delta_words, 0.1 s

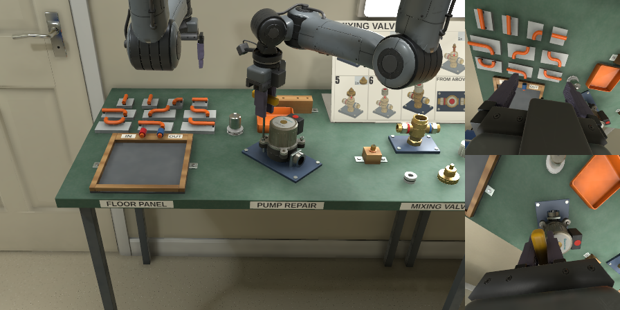R 80 550 1005, 0 100 0, 65 0 76, 21. L -141 515 1218, 0 100 0, 100 0 -1, 94. Base. Camera 701, 0 56 83, 100 0 0

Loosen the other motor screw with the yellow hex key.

R up 3 ccw 8 close 6 L right 0
